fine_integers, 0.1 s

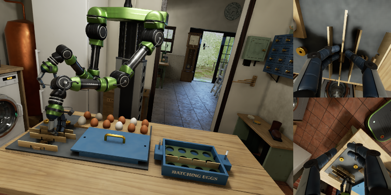R 467 -304 180, 11 -8 -99, -82 56 -14, 25, tips 0 -22 145, 12 20 146, -12 20 146. L 670 -37 44, -10 -3 -99, 97 23 -11, 13, tips 0 16 145, 12 -15 147, -12 -15 147. Base. Camera 1221 542 501, -91 -25 -32, -30 95 12
46748,-30412,17957,-14374,27144,-1924,2523,0,-2185,14524,1151,2048,14636,-1152,2049,14637,67007,-3667,4402,-19137,-24108,1348,1308,0,1559,14534,1151,-1459,14655,-1152,-1460,14666,0,0,0

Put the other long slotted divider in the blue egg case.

46746,-30422,17951,-14374,27146,-1919,2529,0,-2211,14531,1152,2052,14608,-1151,2053,14608,66998,-3697,4072,-19150,-24120,1342,1284,0,1567,14531,1151,-1406,14659,-1151,-1429,14661,0,20,0
